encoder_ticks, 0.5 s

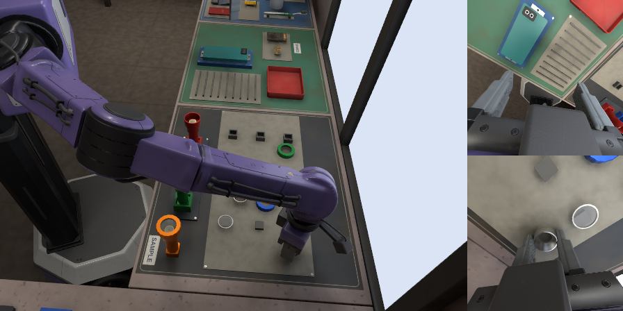R joints 112 67 36 63 93 77 18, 493 -604 24, -1 0 -100, 80 60 -1, 35. L joints 137 -3 25 70 8 -83 50, 581 82 230, 0 0 -100, 0 -100 0, 94. Torso joints 682. Base. Camera 224 -873 722, 26 60 -75, 94 -35 4
3324,2809,2458,2765,3102,2928,2249,35,3604,2016,2338,2842,2135,1105,2621,94,682,0,0,2048

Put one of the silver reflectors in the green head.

3430,2837,2431,2811,3035,3004,2246,33,3605,2017,2338,2844,2134,1106,2621,94,682,0,0,2048
